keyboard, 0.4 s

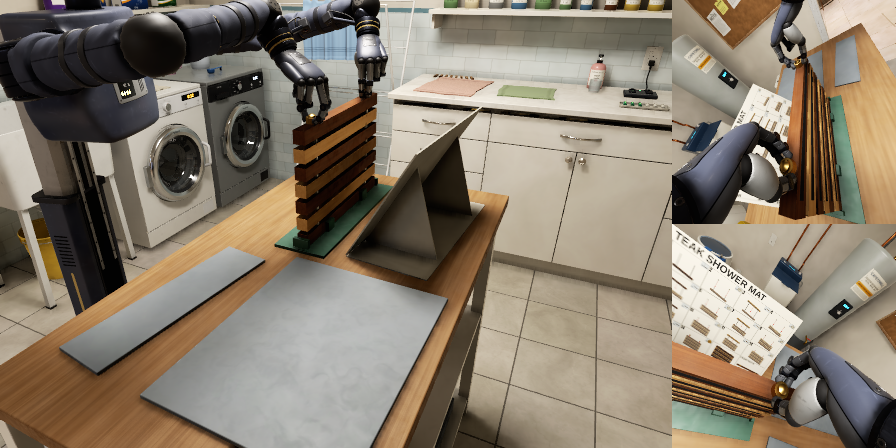R -54 258 996, 0 100 0, 79 0 -62, 18, tips 15 30 124, 23 63 125, 7 64 125, -10 43 56, -22 42 51. L 70 258 1247, 0 100 0, -7 0 100, 18, tips 14 -30 124, 23 -63 125, 6 -62 125, -10 -43 56, -22 -41 51. Base. Camera 550, -1 46 89, 100 1 0

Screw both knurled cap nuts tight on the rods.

R> z4 thumb -2 -16 4 index 1 7 2 middle 1 6 1 L> z3 thumb -1 14 3 index 0 -8 2 middle 1 -8 2
